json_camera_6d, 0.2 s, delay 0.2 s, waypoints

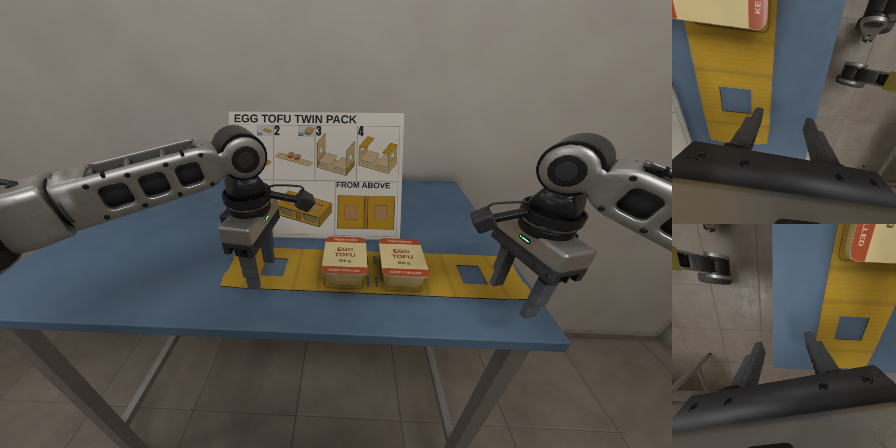R 273 107 437, 0 84 54, -22 -53 82, 56. L -130 78 496, 0 84 55, -18 54 -82, 56. Base. Camera 417, 0 -83 -55
{"right": {"position": [0.273, 0.107, 0.437], "rotation": [-0.976, 0.115, -0.185, -0.218, -0.526, 0.822], "gripper": 0.056}, "left": {"position": [-0.130, 0.078, 0.496], "rotation": [0.984, 0.097, -0.148, -0.177, 0.539, -0.824], "gripper": 0.056}, "base": [0.000, 0.000, 0.000]}

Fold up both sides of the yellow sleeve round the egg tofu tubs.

{"right": {"position": [0.276, 0.091, 0.484], "rotation": [-0.998, 0.036, -0.055, -0.066, -0.546, 0.835], "gripper": 0.056}, "left": {"position": [-0.136, 0.067, 0.537], "rotation": [0.998, 0.035, -0.054, -0.064, 0.553, -0.831], "gripper": 0.056}, "base": [0.000, 0.000, -0.001]}
